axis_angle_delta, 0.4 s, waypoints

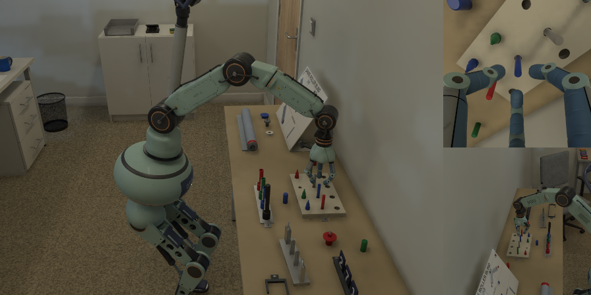R 580 -60 884, 0 -1 -100, 84 55 -1, 35, tips 0 -26 147, 22 13 146, -22 12 146. Base. Camera 588 -1475 1793, -23 84 -49, 97 26 -1

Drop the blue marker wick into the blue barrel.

position: 0.3 0.0 0.0; rotation: 0.51 -0.85 -0.09 0.7; gripper: 3.5; index: 0.1 0.0 0.1; middle: 0.0 0.0 0.0
